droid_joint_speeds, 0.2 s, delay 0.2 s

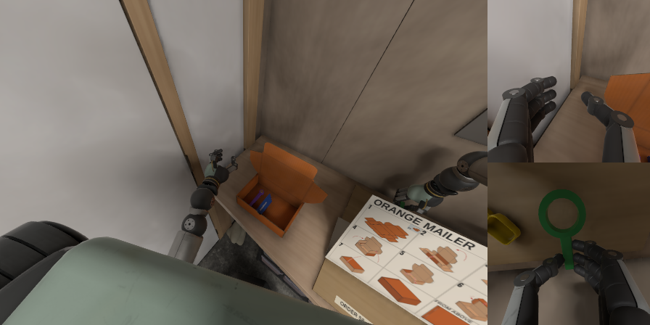R joints 90 52 -121 57 -56 13 36, 601 -556 71, 11 -5 -99, 43 90 1, 11, tips 0 -15 145, 23 13 146, 0 14 146, -23 14 147. L joints -21 -3 -4 127 4 -26 82, 558 214 197, 98 1 -19, 0 -100 -6, 39, tips 0 29 145, 23 -28 147, 0 -28 147, -23 -28 147. Torso joints 921. Base. Camera 128 18 719, 62 17 -77, 26 -97 0

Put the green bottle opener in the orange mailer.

[0.34, 0.27, -0.01, 0.48, -0.02, 0.07, 0.15, 1.00, 0.000, 0.000, 0.000, 0.000, 0.000, 0.000, 0.000, 0.000, 0.000, 0.000, 0.000, 0.000, -0.01, 0.00, 0.00, -0.01, 0.00, 0.03, 0.00, 0.69, 0.000, 0.000, 0.000, 0.000, 0.000, 0.000, 0.000, 0.000, 0.000, 0.000, 0.000, 0.000, 0.008, 0.000, 0.000, 0.00]
